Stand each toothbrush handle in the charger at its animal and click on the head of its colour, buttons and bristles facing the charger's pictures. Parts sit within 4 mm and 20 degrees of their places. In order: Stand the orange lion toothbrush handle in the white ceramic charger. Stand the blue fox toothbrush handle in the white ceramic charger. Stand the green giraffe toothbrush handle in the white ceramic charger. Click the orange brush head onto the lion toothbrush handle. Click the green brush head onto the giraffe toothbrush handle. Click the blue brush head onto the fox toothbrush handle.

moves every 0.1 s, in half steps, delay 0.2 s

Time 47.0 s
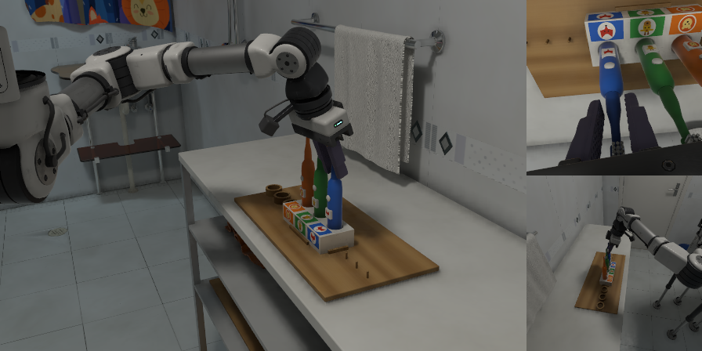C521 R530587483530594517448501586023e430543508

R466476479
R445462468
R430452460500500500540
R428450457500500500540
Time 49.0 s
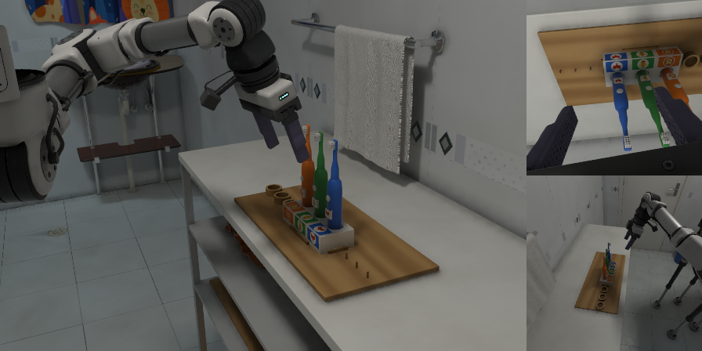C521 R508571470530594517448501586081e417536508

done
